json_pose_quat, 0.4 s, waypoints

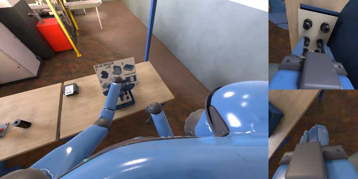R 307 -232 156, 21 -14 -97, -56 -83 0, 34. L 542 -29 137, 0 0 -100, 100 5 0, 60. Base. Head -17 56. Camera 100 -22 880, 53 -16 -83, -29 -96 0
{"right": {"position": [0.307, -0.232, 0.156], "rotation": [0.036, 0.948, -0.292, 0.119], "gripper": 0.034}, "left": {"position": [0.542, -0.029, 0.137], "rotation": [0.003, -0.690, -0.724, 0.000], "gripper": 0.060}, "base": [0.000, 0.000, 0.000], "head": [-0.299, 0.978]}

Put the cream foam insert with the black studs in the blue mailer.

{"right": {"position": [0.306, -0.231, 0.156], "rotation": [0.035, 0.948, -0.292, 0.119]}, "left": {"position": [0.543, -0.037, 0.140], "rotation": [0.001, -0.690, -0.723, 0.000], "gripper": 0.056}, "head": [-0.296, 0.978]}
